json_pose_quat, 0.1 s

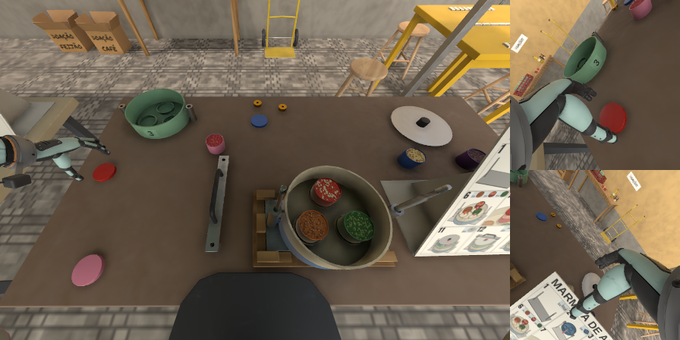R 400 -410 338, -1 0 -100, 99 17 -1, 81, tips 13 -10 103, 18 89 104, 3 90 105. L 465 438 49, 1 -1 -100, -94 34 -2, 75, tips 12 5 104, 18 -83 105, 3 -83 105. Base. Head 0 43. Camera 219 0 436, 51 0 -86, 0 -100 0
{"right": {"position": [0.400, -0.410, 0.338], "rotation": [0.002, -0.646, -0.764, 0.002], "gripper": 0.081, "thumb": [0.013, -0.010, 0.103], "index": [0.018, 0.089, 0.104], "middle": [0.003, 0.090, 0.105]}, "left": {"position": [0.465, 0.438, 0.049], "rotation": [0.003, -0.575, 0.818, -0.007], "gripper": 0.075, "thumb": [0.012, 0.005, 0.104], "index": [0.018, -0.083, 0.105], "middle": [0.003, -0.083, 0.105]}, "base": [0.000, 0.000, 0.000], "head": [0.000, 0.750]}

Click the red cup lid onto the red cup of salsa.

{"right": {"rotation": [0.003, -0.646, -0.764, 0.002]}, "left": {"position": [0.465, 0.439, 0.044], "gripper": 0.073, "thumb": [0.012, 0.001, 0.105], "index": [0.018, -0.081, 0.105]}}
